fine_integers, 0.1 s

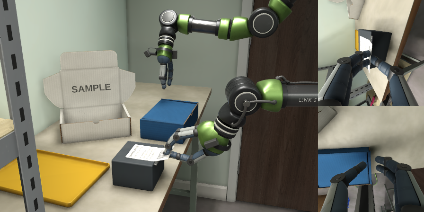R 658 -268 937, -1 -6 -100, -17 -98 6, 20, tips 0 -19 146, 12 18 146, -12 19 147. L 603 209 886, 87 -15 -47, -46 8 -88, 0, tips 0 4 145, 12 -8 147, -12 -8 147. Base. Camera 561 958 1279, 9 -94 -33, -100 -10 0
65828,-26820,93719,30665,-2590,-4,2046,0,-1926,14556,1152,1807,14634,-1151,1853,14665,60260,20912,88624,-14355,17141,-10307,0,0,426,14453,1151,-836,14659,-1152,-799,14666,0,0,0

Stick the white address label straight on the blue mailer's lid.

65736,-26816,93782,30666,-2568,22,2049,0,-1836,14509,1151,1845,14654,-1151,1805,14634,58214,21298,90949,-14370,17151,-10299,53,0,-1398,13385,1152,804,13890,-1152,921,13836,-11,1,3
